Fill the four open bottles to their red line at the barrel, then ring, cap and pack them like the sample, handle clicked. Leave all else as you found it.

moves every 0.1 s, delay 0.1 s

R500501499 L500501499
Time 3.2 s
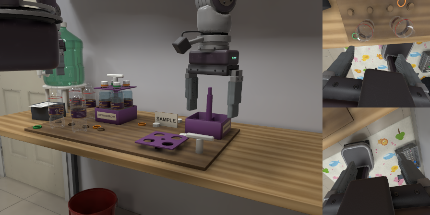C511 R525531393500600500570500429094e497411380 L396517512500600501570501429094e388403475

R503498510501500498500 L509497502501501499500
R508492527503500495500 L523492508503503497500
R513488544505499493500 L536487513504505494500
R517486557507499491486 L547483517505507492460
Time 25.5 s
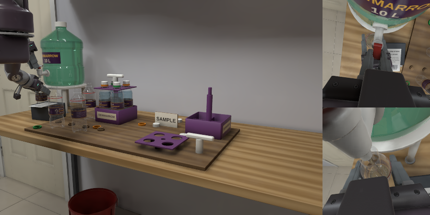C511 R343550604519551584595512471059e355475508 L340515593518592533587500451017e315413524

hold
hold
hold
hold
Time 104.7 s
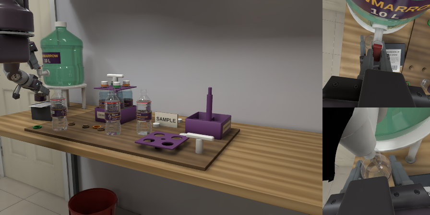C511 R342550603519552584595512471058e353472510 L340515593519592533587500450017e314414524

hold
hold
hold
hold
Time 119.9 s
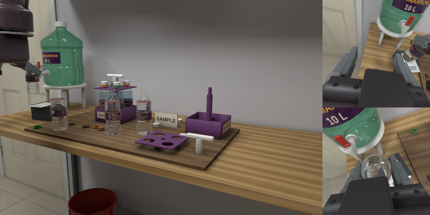C511 R355520571549556567577508436058e349431499 L295511573545541579587500450080e271420517

R560518474498516498500
R560522475498515499497
R560523475498514499497
R560523475498514499497
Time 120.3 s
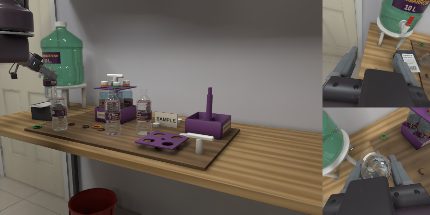C511 R381528560564557552561505421057e358433503 L295511573545541579587500450080e271420517

R560524474497514499497
R559523474497513499497
R550522478498512499500
R538522482499509499500
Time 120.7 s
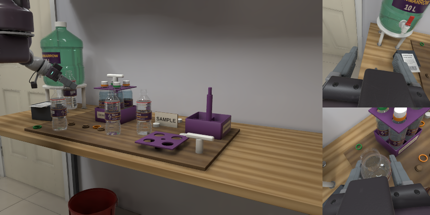C511 R407538550573558537545501410057e370439509 L295511573545541579587500450080e271420517

R523522488499506499500
R509522494
R501517497
R498511498500500500497
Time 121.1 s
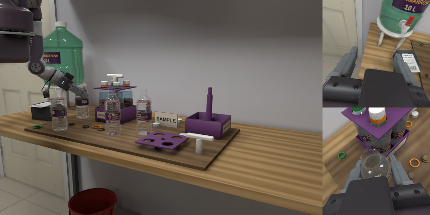C511 R415547547576557531538500407057e373447512 L295511573545541579587500450080e271420516

R498506498500500500497
R499503499500500500523
hold
hold
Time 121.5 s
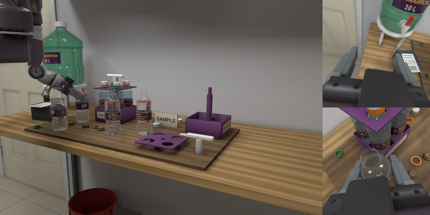C511 R415549547576557531538500407080e373449512 L295511573545541579587500450080e271420517

hold
hold
hold
hold
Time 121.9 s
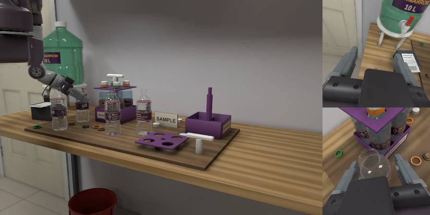C511 R415549547576557531538500407080e373449512 L295511573545541579587500450080e271420517

hold
L499501500
hold
hold
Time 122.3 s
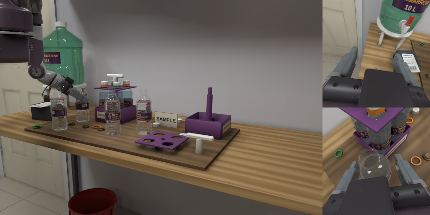C511 R415549546576557531538500407080e373449512 L295511573545541579587500450080e271420517

hold
R487491494
R476481489
R472476487
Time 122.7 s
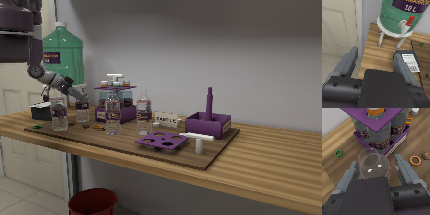C511 R412547545576557531538500407080e369445510 L295511573545541579587500450080e271420517

R473473488500500500500
R480469491
R487465495
R489469501
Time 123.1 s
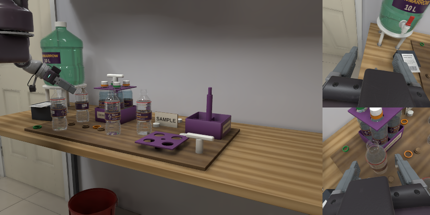C511 R402534541575557532538500408080e364432504 L295511573545541579587500450080e271420517

R488477507
R486485512
R485492513
R493491505
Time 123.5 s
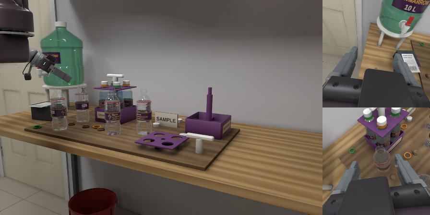C511 R397525545576558531538500407080e362427503 L295511573545541579587500450080e271420517

R503487495
R512486486
R515487483
R509492488
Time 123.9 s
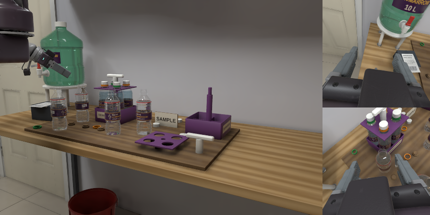C511 R400519542576558531538500408080e365420500 L295511573545541579587500450080e271420517

hold
hold
hold
B500500499
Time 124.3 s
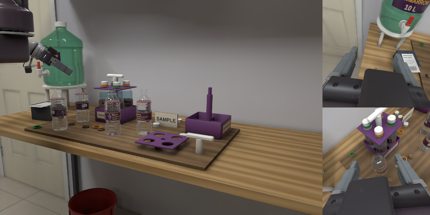C511 R402518541576557531538500407080e365420499 L295511573545541579587500450080e271420517

B503501490
B508504474
B513506458
R499502502 B516507446
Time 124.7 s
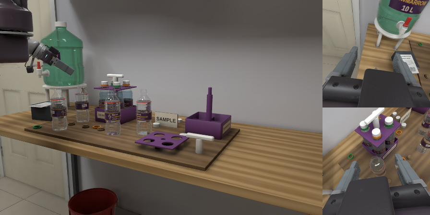C511 R407518539577557527533500405080e369420501 L302511577549541577584500446080e276420525

B518508439
B518509438
B516508445
B513505456
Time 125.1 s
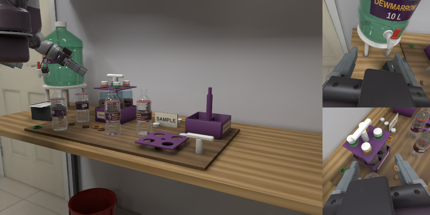C511 R422518536581557512515500401080e379418502 L326512592562542566573500431080e292419543

B508503472
hold
hold
hold
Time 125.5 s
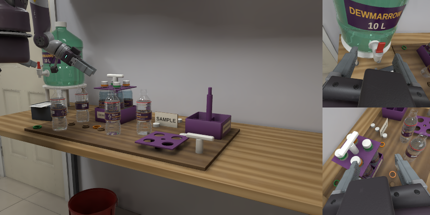C511 R428518532582557507508500400080e381418502 L336512595567541562568500427080e296419547

hold
hold
hold
hold
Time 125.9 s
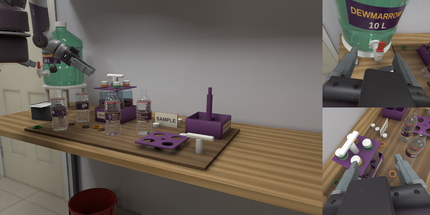C511 R428518532582557507508500400080e381419502 L336511595567541562568500427080e296419547

hold
hold
hold
R493492513506493503500 L501500498
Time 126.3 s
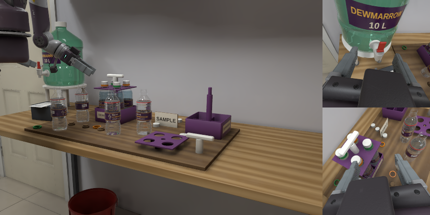C511 R428518532582557507509500400080e381419502 L336511595567541562568500427080e296419547

R483483531511486507500
R474476542515480510500
R470474545517478510500
R480483528511485507500
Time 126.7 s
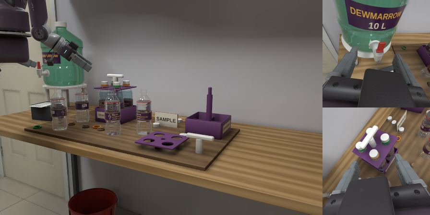C511 R420510547570562535530519407080e381409494 L336511595567541562568500427080e297419547

R493494509
hold
hold
R499500499501499500497
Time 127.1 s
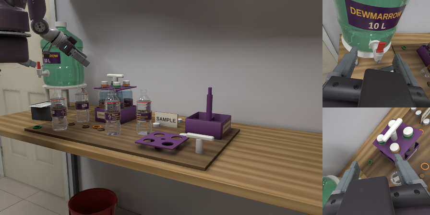C511 R416507553564562545537527411080e381408493 L336511595567541562568500427080e297419547

R485491515506490505497
R468480536512479511497
R455477542513472515500
R448480538510469517497
